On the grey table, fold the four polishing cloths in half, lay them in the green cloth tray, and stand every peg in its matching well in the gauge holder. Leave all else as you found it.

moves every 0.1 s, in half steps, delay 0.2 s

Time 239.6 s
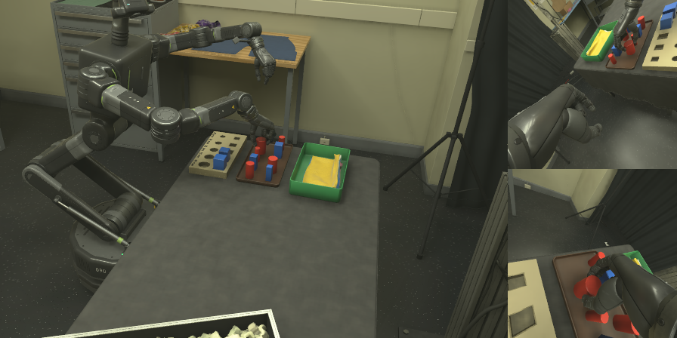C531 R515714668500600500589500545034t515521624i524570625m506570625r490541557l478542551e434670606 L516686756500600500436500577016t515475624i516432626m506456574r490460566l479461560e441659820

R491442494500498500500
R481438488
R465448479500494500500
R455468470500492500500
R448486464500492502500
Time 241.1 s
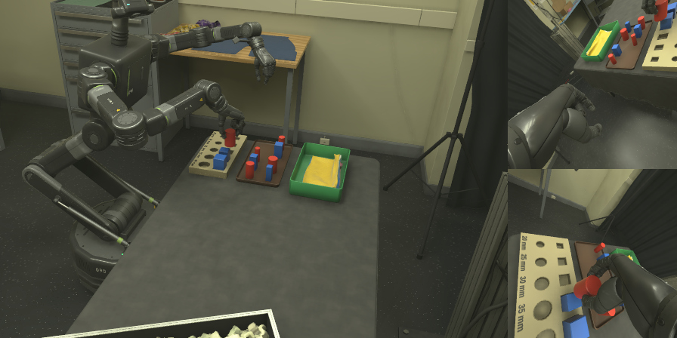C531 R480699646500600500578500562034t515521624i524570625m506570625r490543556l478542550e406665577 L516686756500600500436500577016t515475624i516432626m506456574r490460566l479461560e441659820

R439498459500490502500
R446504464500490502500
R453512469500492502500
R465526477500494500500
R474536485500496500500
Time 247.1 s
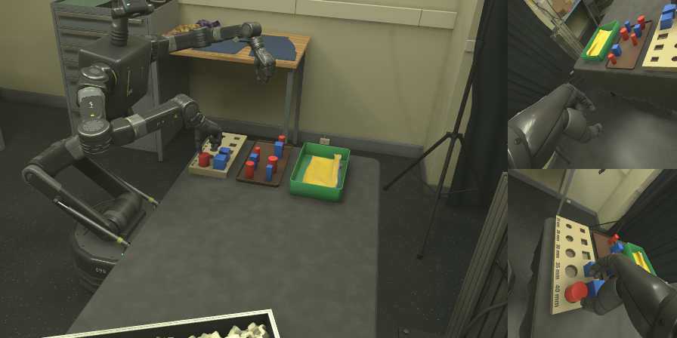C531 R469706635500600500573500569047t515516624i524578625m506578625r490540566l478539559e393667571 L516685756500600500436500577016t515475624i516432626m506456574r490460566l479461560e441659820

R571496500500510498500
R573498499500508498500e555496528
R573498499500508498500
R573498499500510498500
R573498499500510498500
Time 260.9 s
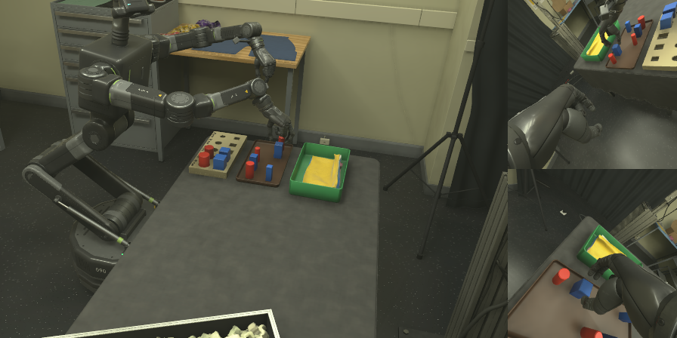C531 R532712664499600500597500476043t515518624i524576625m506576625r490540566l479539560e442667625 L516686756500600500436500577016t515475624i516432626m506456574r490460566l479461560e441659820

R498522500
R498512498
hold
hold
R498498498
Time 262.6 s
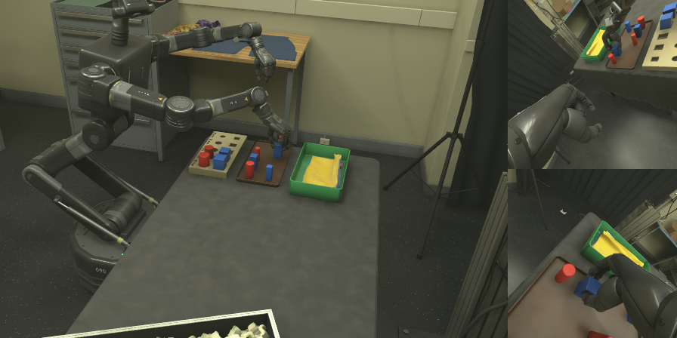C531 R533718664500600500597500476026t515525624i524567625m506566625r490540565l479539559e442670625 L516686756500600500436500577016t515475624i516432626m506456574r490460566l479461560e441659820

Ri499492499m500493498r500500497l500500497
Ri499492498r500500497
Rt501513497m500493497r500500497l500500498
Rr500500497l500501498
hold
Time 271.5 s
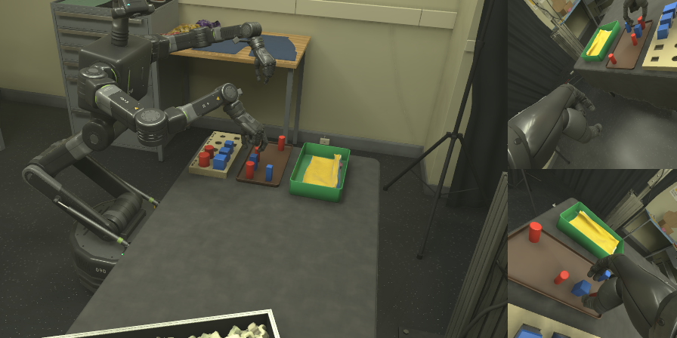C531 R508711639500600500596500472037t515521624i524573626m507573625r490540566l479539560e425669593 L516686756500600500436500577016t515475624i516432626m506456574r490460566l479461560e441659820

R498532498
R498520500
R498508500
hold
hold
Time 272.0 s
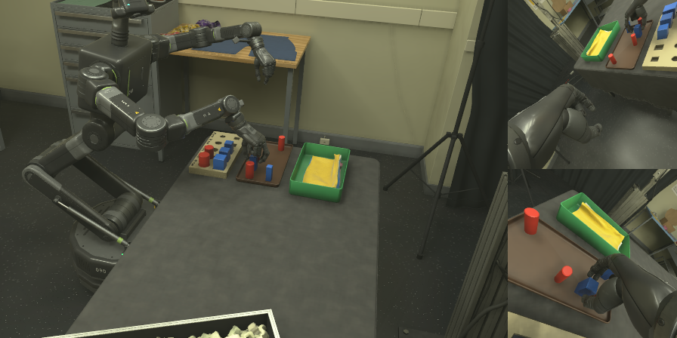C531 R508718639500600500596500472037t515521624i524573626m507573625r490540566l479539560e424673593 L516686756500600500436500577016t515475624i516432626m506456574r490460566l479461560e441659820

Rt500503500i500496500m500498500
R498498500t500505500i500494500m500495500
Ri500494500
Rt500504500i500494500m500495500
Rt500504500i500494500m500495500
Rt500504500i500494500m500495500
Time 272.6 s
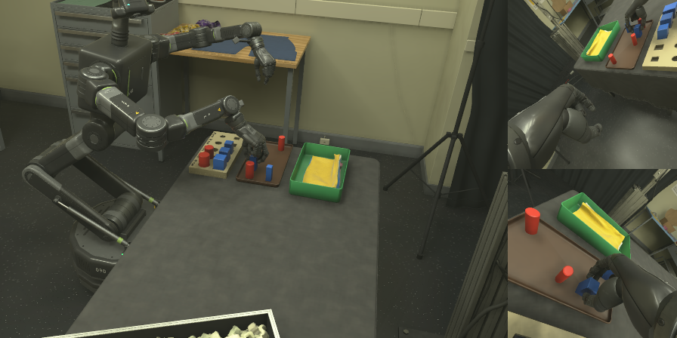C531 R508718639500600500596500472026t515526624i524566626m507568625r490540566l479539560e424673593 L516686756500600500436500577016t515475624i516432626m506456574r490460566l479461560e441659820

Rt500499500i500499499m500495500
Rt500501500i500497499m499500500
Rt501508498i499495498m500499499r500500499l500500499
Rt501514496i499493498m500497498r500500497l501500498
Rt501517496i499491498m500494498l501501497
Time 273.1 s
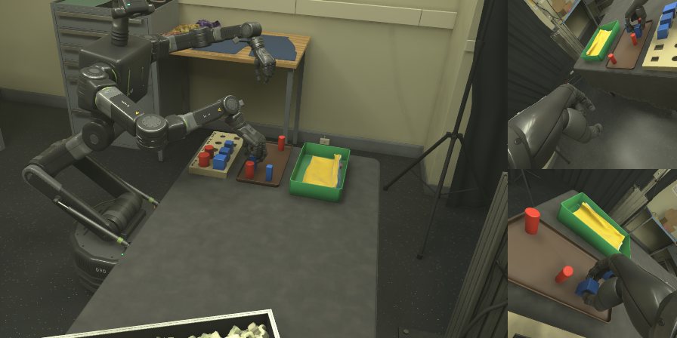C531 R508718639500600500596500472022t515526625i524563625m506564625r490540566l478539559e424673593 L516686756500600500436500577016t515475624i516432626m506456574r490460566l479461560e441659820

Rr500500497
Rr500500497l501500497
Rt502514496i498491497r500500497l500500498
R498494498r500500497l500500498
R498486498r500500497l500500498
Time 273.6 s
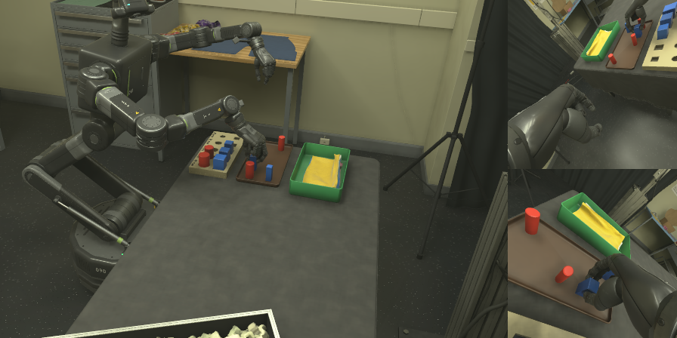C531 R508718639500600500596500472020t514528624i524562626m506564625r490540561l479539555e424673593 L516686756500600500436500577016t515475624i516432626m506456574r490460566l479461560e441659820

R498474498
R498462498t503515496r500501498l500501498
R498450500e506472499
R498442500e506466501
R492438510r499501499l500501499
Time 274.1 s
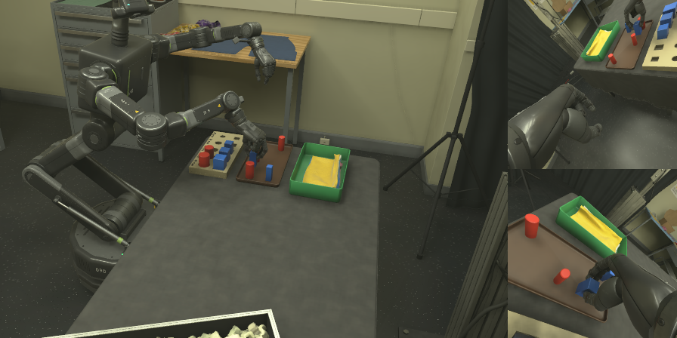C531 R508712639500600500596500472020t515528624i524562626m506564625r490541558l479540552e425670593 L516686756500600500436500577016t515475624i516432626m506456574r490460566l479461560e441659820

R483440526
R472452542
R468472551r500501499
R463490557
R460498563500502500500
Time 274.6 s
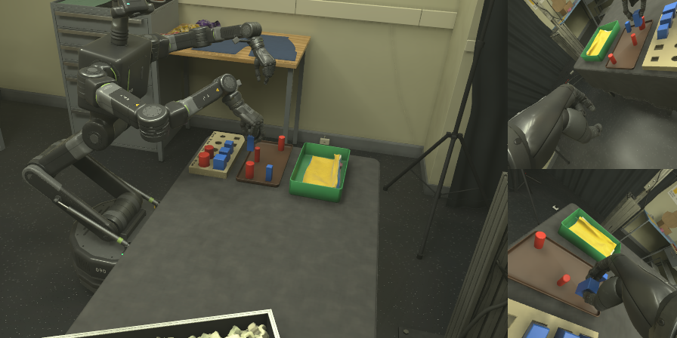C531 R503699648500600500596500472020t515528624i524562626m506564625r490542556l478541551e427664595 L516686756500600500436500577016t515475624i516432626m506456574r490460566l479461560e441658820

R457500570
R456498572e525498532
R457496570e525496534
R460496565e524498536
R465506558e520506537
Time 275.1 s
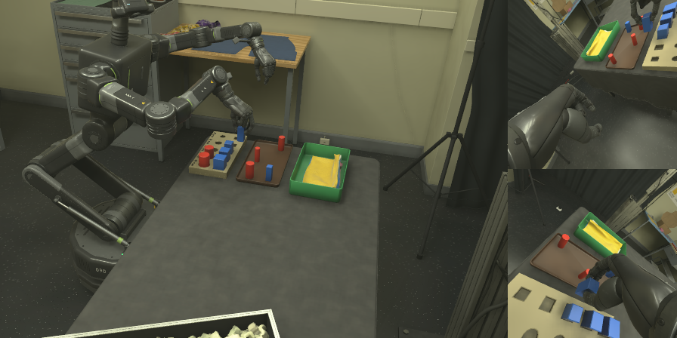C531 R494700664500600500596500471020t515528624i524562626m506564625r490542556l478541551e432665602 L516686756500600500436500577016t515475624i516432626m506456574r490460566l479461560e441659820

R467526550e517516531
R476540533e511524522
R487542517e502524512
R496536503500502500500
R496528499
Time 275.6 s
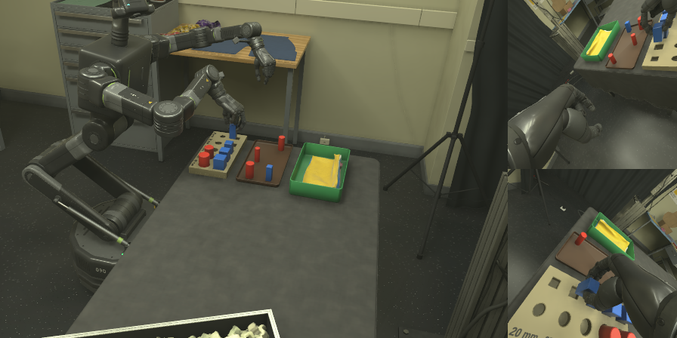C531 R488706675500600500596500471020t515528624i524562626m506564625r490542556l478541551e436668608 L516686756500600500436500577016t515475624i516432626m506456574r490460566l479461560e441659820

R498518498
R498508498
hold
hold
hold
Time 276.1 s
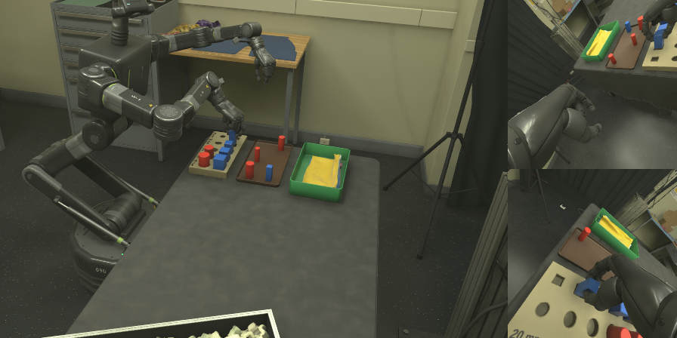C531 R487711675500600500595500470020t515528624i524562626m506564625r490542556l478541551e435671608 L516686756500600500436500577016t515475624i516432626m506456574r490460566l479461560e441659820

R498498500
R500502500500498500500
R500506500500496500500
R500508498
R498508498
R498510498
R498510498
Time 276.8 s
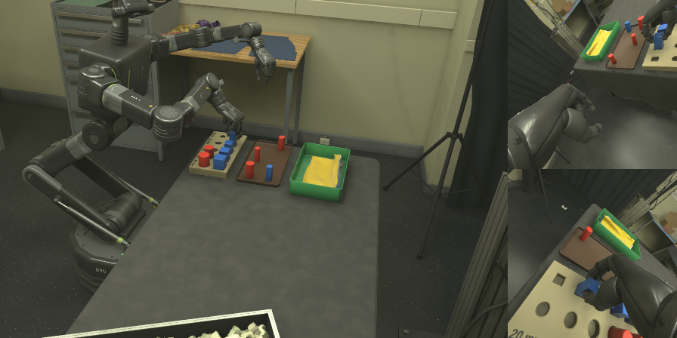C531 R488713675500600500596500472020t515528624i524562626m506564625r490542556l478541551e435672608 L516686756500600500436500577016t515475624i516432626m506456574r490460566l479461560e441658820

R498510498
R498508498
R498510498
R498510498
R498510498
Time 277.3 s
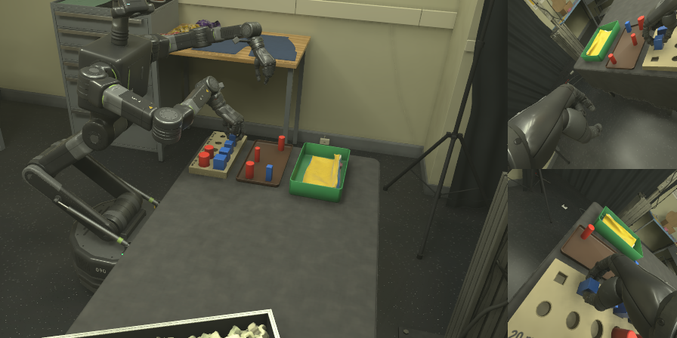C531 R488716675500600500596500472020t515528624i524562626m506564625r490542556l478541551e434674608 L516686756500600500436500577016t515475624i516432626m506456574r490460566l479461560e441658820

R498506498
hold
R498498498
hold
hold
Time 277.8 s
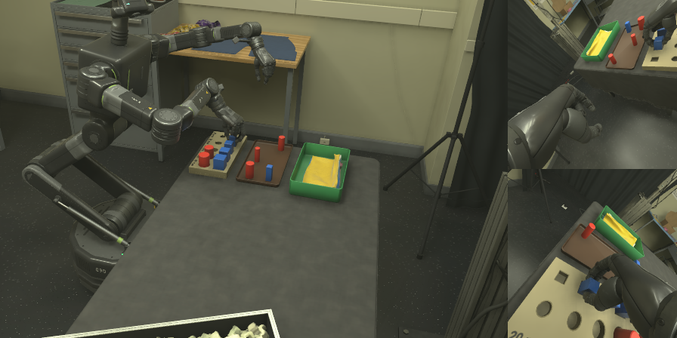C531 R488717675500600500596500472020t515528624i524562626m506563625r490542556l478541551e434674608 L516686756500600500436500577016t515475624i516432626m506456574r490460566l479461560e441659820

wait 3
Rt501508498i499496499m500497499
Rt499500500i500499500m500499500
Rt500499500i500501500m500501500
Rt500499500i500502500m500502500
Rt500499500i500502500m500503500
Rt500498500i500503500m500503500
Rt500495500i500507500m500505500r500500503l500500502
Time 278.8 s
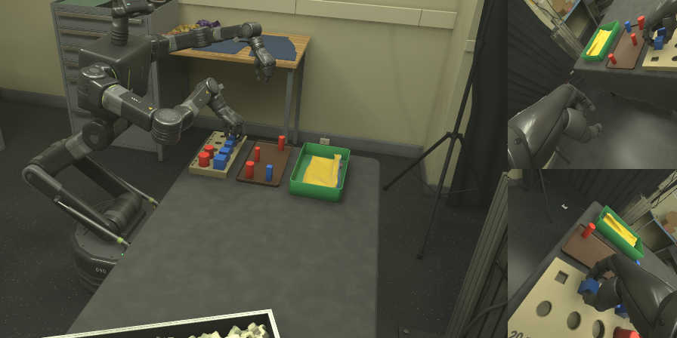C531 R488717675500600500596500472025t514525625i524564626m507566625r490542556l478541551e434674608 L516686756500600500436500577016t515475624i516432626m506456574r490460566l479461560e441659820

Rt501497500r500499504l500499503
Rt501499500r500497504l501498506
Ri500501500r500499505
Rt500501500r500500504l500500503
Rr500501503l500500502
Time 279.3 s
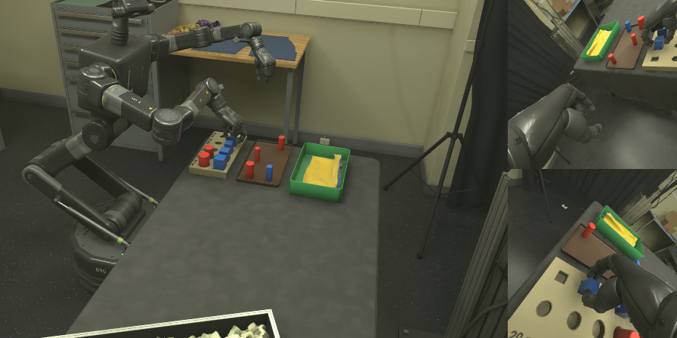C531 R488717675500600500596500472034t515522625i524571626m507571625r490540562l479539557e434674608 L516686756500600500436500577016t515475624i516432626m506456574r490460566l479461560e441658820

Rr500500502
Rr500500502
Rl501500501
R500496500i500499500r500500501
R500488500
R498480498
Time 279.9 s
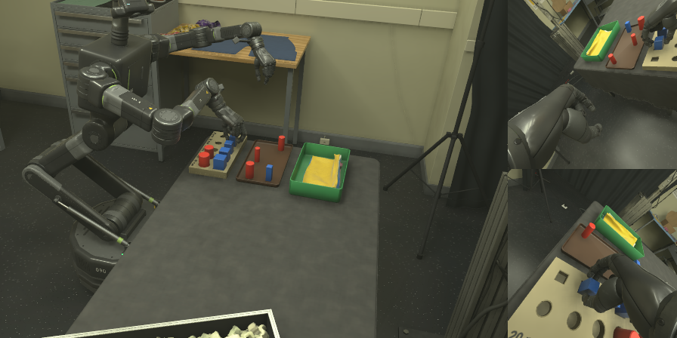C531 R488717675500600500596500472033t515523625i524571626m507571625r490541566l479539559e434674608 L516686756500600500436500577016t515475624i516432626m506456574r490460566l479461560e441658820

R498470498
R498464498
R501462494
R507466484
R521466463
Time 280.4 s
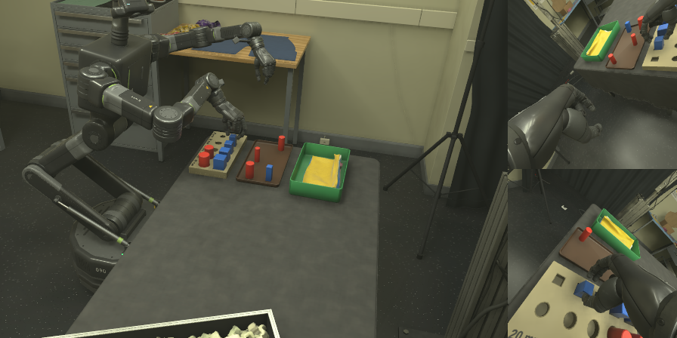C531 R488710675500600500596500472033t515523625i524570626m507571625r490541566l479539559e435671608 L516686756500600500436500577016t515475624i516432626m506456574r490460566l479461560e441658820

R534468444
R539478433
R539488433e481488465
R538496435e481490469
R538498437e482492473
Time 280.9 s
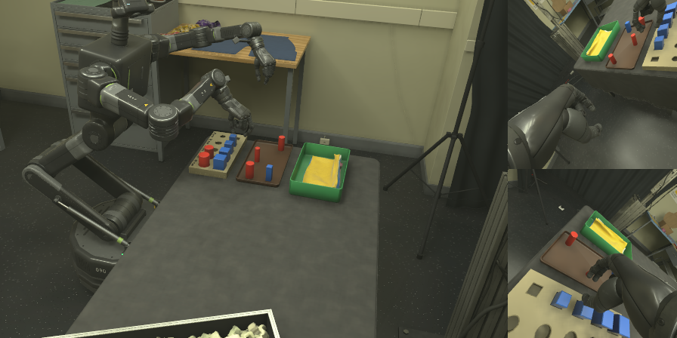C531 R497704660500600500596500472033t515523625i524570626m507571625r490541566l479539559e431668601 L516686756500600500436500577016t515475624i516432626m506456574r490460566l479461560e441659820

R538498435
R539496433502498498500
R539498433
R538498435
R538498437
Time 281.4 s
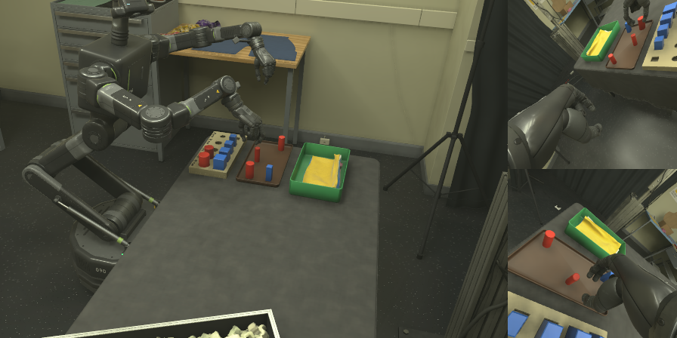C531 R506704645500600500596500473033t515523625i524570626m507571625r490541566l479539559e427666595 L516686756500600500436500577016t515475624i516432626m506456574r490460566l479461560e441659820

R538498437
R540500435
R539504433
R538516435
R535528440
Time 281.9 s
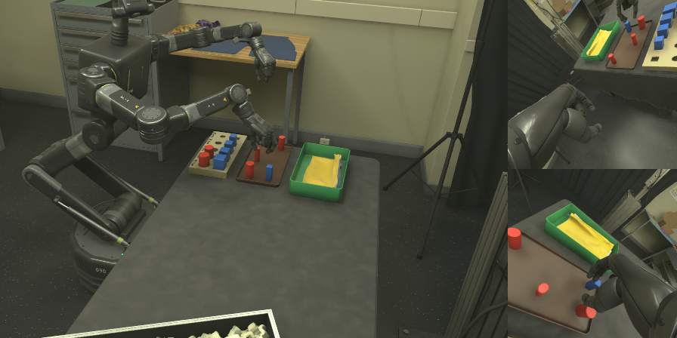C531 R517705629500600501596500473033t515523625i524570626m507571625r490541566l479539559e426666594 L516686756500600500436500577016t515475624i516432626m506456574r490460566l479461560e441659820

R524534458e503508505
R512534477
R503534493
R498534498
R498530498
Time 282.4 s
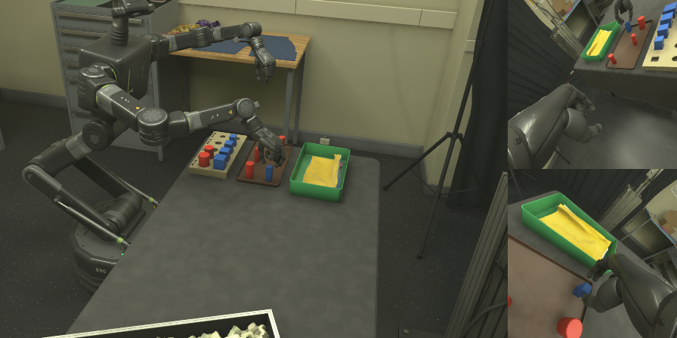C531 R522713620500600501596500473033t515523625i524570626m507571625r490541566l479539559e426669594 L516686756500600500436500577016t515475624i516432626m506456574r490460566l479461560e441658820

R498520498
R498512498
hold
hold
hold
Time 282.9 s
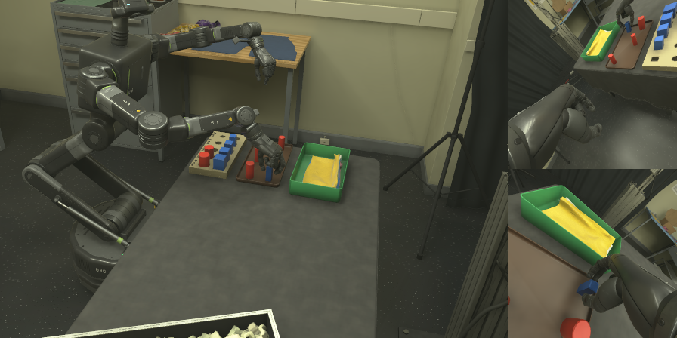C531 R522718620500600500596500473033t515523625i524570626m507571625r490541566l479539559e425671595 L516686756500600500436500577016t515475624i516432626m506456574r490460566l479461560e441658820

Rt500506500i500493500m500495500
hold
Rt500505500i500493499m500495500
Rt500505500i500493499m500495500
Rt500505500i500494500m500495500
Rt500500499i499500500m500495500
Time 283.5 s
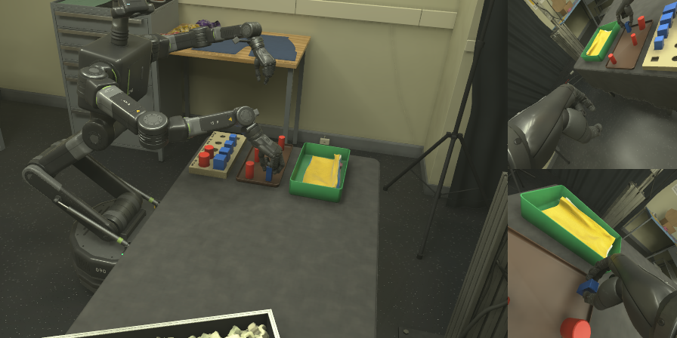C531 R522718620500600500596500473019t515529625i524562625m507564625r490541566l479539559e425671595 L516686756500600500436500577016t515475624i516432626m506456574r490460566l479461560e441658820

Rt500502499i499499499m500499499
Rt501508498i499496499m500498499r500500499
Rt501512497i499494498m500497498r500500497l500500498
Rt501514496i499493498m499495498
Rt501513497i499493498r500500497l500500497
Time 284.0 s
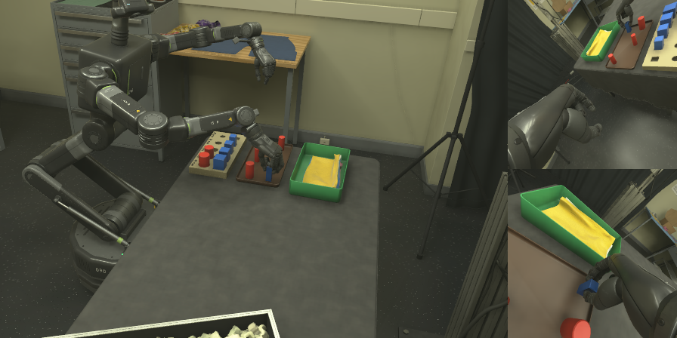C531 R522718620500600500596500473016t515530624i524561625m507562625r490541564l479539558e425671595 L516686756500600500436500577016t515475624i516432626m506456574r490460566l479461560e441658820

Rr500500497
Rr500500497l501501498
Rr500500497l501501498
hold
Rr500501497l500500498
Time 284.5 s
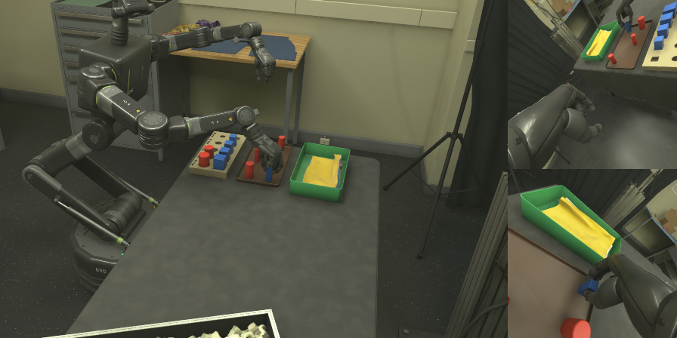C531 R522718620500600500596500473015t515531625i524561626m506562625r490541560l479540554e425671595 L516686756500600500436500577016t515475624i516432626m506456574r490460566l479461560e441658820

hold
R498496498m500495498r500501498l500500498
R498490498
R498482498
R498474500i499492498r499501499l500501499
R498468498
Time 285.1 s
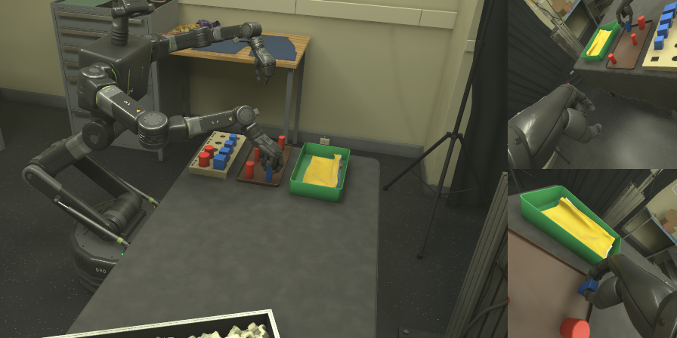C531 R523716620501600500596500473015t515531625i524561626m506562625r490542557l479541552e425671594 L516686756500600500436500577016t515475624i516432626m506456574r490460566l479461560e441658820

R498460498
R498454500
R495446505
R491444514e506470501
R483448528
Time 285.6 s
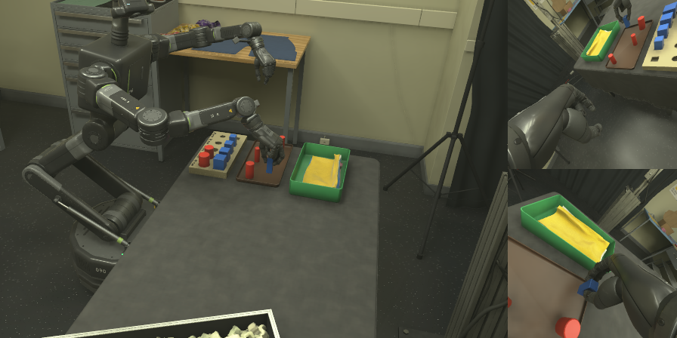C531 R522707621501600500596500473015t515531625i524560626m506562625r490542556l478541551e426667594 L516686756500600500436500577016t515475624i516432626m506456574r490460566l479461560e441658820

R478462541
R474480552500498502500
R473492557
R470498561
R466498566
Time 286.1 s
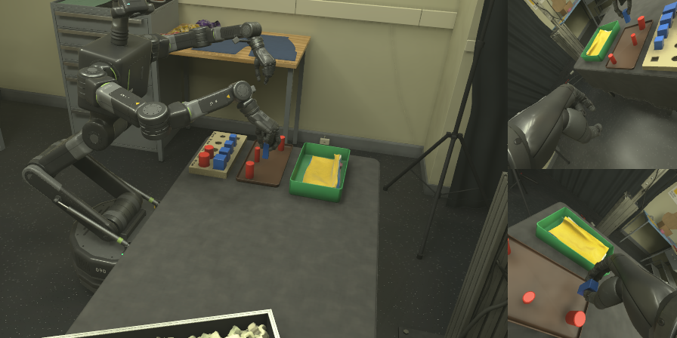C531 R518699631500600500596500473015t515531625i524560626m506562625r490542556l478541551e427663595 L516686756500600500436500577016t515475624i516432626m506456574r490460566l479461560e441658820

R465498568
R463498571e514498518
R464498573500500500500
R462498575
R462498575
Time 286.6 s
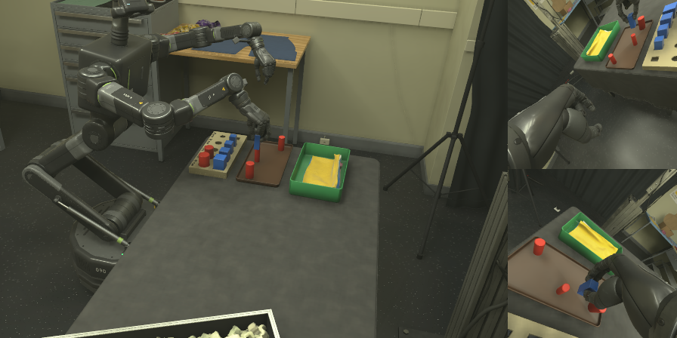C531 R508699651500600500596500473015t515531625i524560626m506562625r490542556l478541551e430663599 L516686756500600500436500577016t515475624i516432626m506456574r490460566l479461560e441658820

R462498575500498500500
R461498577
R462498575e522498540
R463498571e523496542
R466498566e523498542
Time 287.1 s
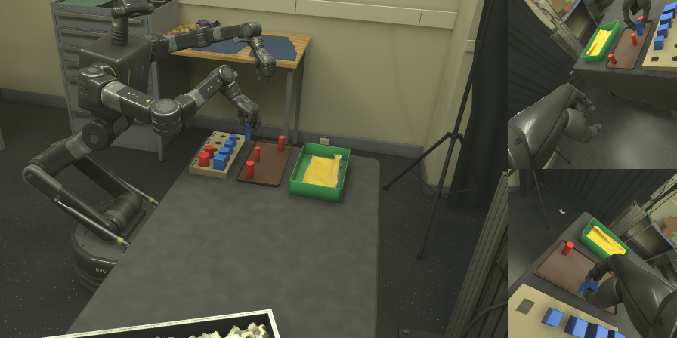C531 R499700670501600500597500474015t515531625i524560626m506562625r490542556l478541551e435664607 L516685756500600500436500577016t515475624i516432626m506456574r490460566l479461560e441658820

R466500564e521502543
R470498561
R472502555
R475514546
R482528532
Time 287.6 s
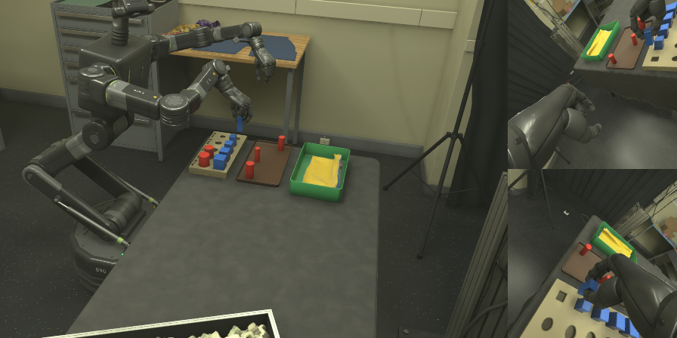C531 R492701686500600500597500474015t515531625i524560626m506562625r490542556l478541551e440664617 L516685756500600500436500577016t515475624i516432626m506456574r490460566l479461560e441658820

R489536518
R493536507
R496530501
R498524498
R498518498
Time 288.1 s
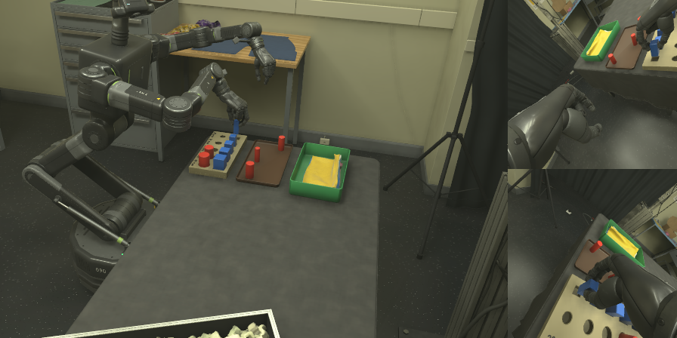C531 R490709690500600500597500474015t515531625i524560626m506562625r490542556l478541551e441669621 L516686756500600500436500577016t515475624i516432626m506456574r490460566l479461560e441659820

hold
R498502498
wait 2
R500500498502502498500
R502502498505506497500
R499506496505508497500
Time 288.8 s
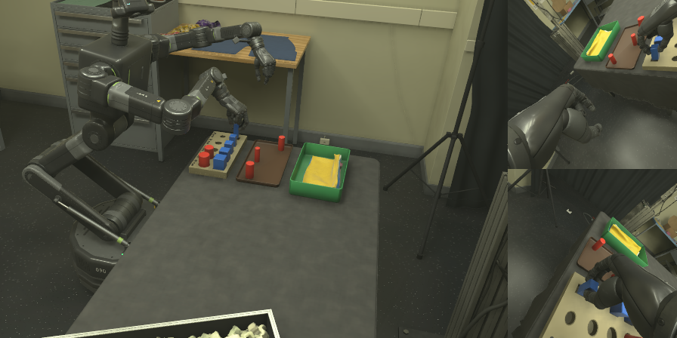C531 R491711690501600500596499474015t515531625i524560626m506562625r490542556l478541551e440671621 L516686756500600500436500577016t515475624i516432626m506456574r490460566l479461560e441658820

R500508498504506497500e500502500
R498510498
R498510498
R498508498
R498508498
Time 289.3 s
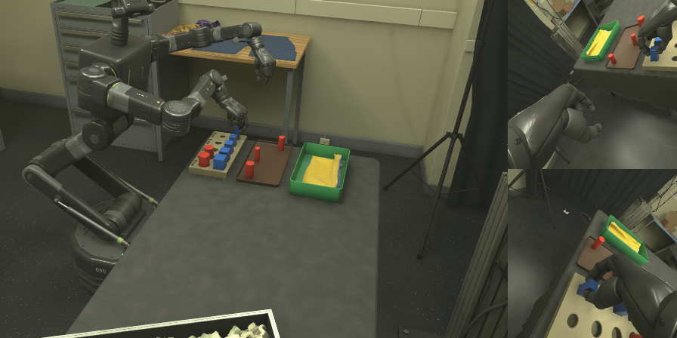C531 R491714690502600503595499470015t515531625i524560626m506562625r490542556l478541551e440673620 L516686756500600500436500577016t515475624i516432626m506456574r490460566l479461560e441659820

R498510498
R498510498
R498510498
R498508498
R498508498
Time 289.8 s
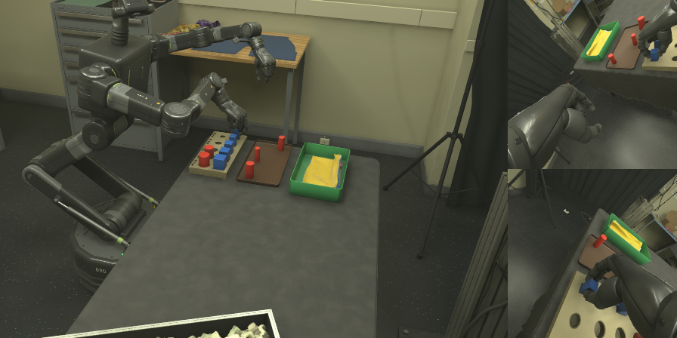C531 R491717690502600503595499470015t515531625i524560626m506562625r490542556l478541551e440674620 L516686756500600500436500577016t515475624i516432626m506456574r490460566l479461560e441659820

R498498498
hold
hold
hold
hold
